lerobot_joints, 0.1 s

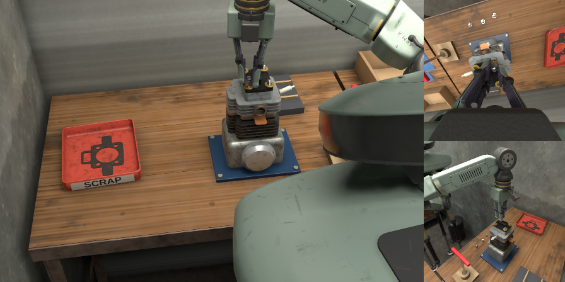R joints 53 120 -70 88 -59 108 66, 695 -2 248, 0 0 -100, 35 94 0, 13. Torso joints 606. Base. Camera -133 288 846, 73 -19 -66, -26 -97 -2
{"j1.pos": 52.7, "j2.pos": 120.3, "j3.pos": -70.4, "j4.pos": 88.0, "j5.pos": -58.8, "j6.pos": 107.7, "j7.pos": 66.1, "grip.pos": 11, "t1.pos": 605.8, "forward.pos": 0.0, "left.pos": 0.0, "turn_left.pos": 0.0}

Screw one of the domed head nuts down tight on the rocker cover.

{"j1.pos": 53.0, "j2.pos": 120.5, "j3.pos": -70.5, "j4.pos": 88.3, "j5.pos": -58.6, "j6.pos": 107.4, "j7.pos": 94.4, "grip.pos": 6, "t1.pos": 605.5, "forward.pos": 0.0, "left.pos": 0.0, "turn_left.pos": 0.0}
